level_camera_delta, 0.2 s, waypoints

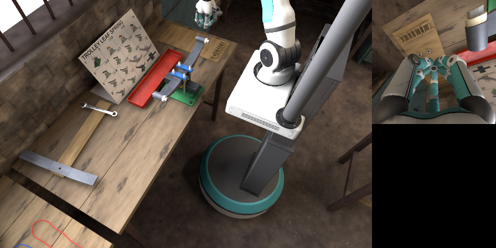R 100 868 1180, 0 100 -1, -97 0 26, 13, tips 0 -15 145, 15 -4 145, 9 12 145, -8 12 146, -14 -4 146. Base. Camera 1923, 0 85 53, 100 0 0

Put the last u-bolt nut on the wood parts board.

R507549514501516500487t500507496i487505492m492489492r508492494l512504493 B500500500
